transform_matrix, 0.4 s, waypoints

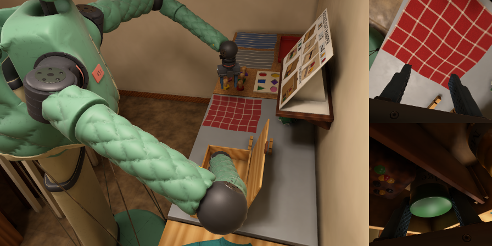R 471 -210 50, -39 -27 -88, 57 -82 0, 57. L 677 390 213, 0 -1 -100, 100 1 0, 59. Base. Camera 451 -941 1129, -2 76 -65, 99 -6 -10
right matrix: 0.723 0.567 -0.395 0.471 0.500 -0.824 -0.268 -0.210 -0.477 -0.003 -0.879 0.050; gripper: 0.057
left matrix: -0.011 1.000 -0.001 0.677 1.000 0.011 -0.009 0.390 -0.009 -0.002 -1.000 0.213; gripper: 0.059
base: 0.000 0.000 0.000

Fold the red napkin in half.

right matrix: 0.727 0.567 -0.388 0.470 0.500 -0.824 -0.267 -0.210 -0.471 0.000 -0.882 0.051; gripper: 0.072
left matrix: -0.011 1.000 -0.001 0.677 1.000 0.011 -0.009 0.390 -0.009 -0.001 -1.000 0.213
